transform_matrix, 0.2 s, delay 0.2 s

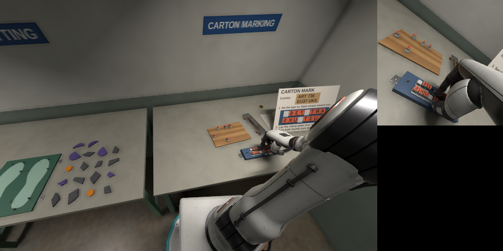R 422 -317 54, 5 0 -100, 100 8 5, 4, tips 21 48 177, 22 84 178, 9 62 103, -14 58 91, -31 56 82. Base. Camera 19 151 729, 67 -3 -74, -5 -100 0
matrix: -0.076 0.996 0.048 0.422 0.997 0.075 0.005 -0.317 0.001 0.048 -0.999 0.054; gripper: 0.004; thumb: 0.021 0.048 0.177; index: 0.022 0.084 0.178; middle: 0.009 0.062 0.103; ring: -0.014 0.058 0.091; little: -0.031 0.056 0.082
base: 0.000 0.000 0.000

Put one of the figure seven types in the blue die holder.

matrix: -0.071 0.996 0.047 0.424 0.997 0.071 0.005 -0.316 0.002 0.048 -0.999 0.063; gripper: 0.006; index: 0.021 0.089 0.178; middle: 0.008 0.062 0.103; little: -0.030 0.056 0.082
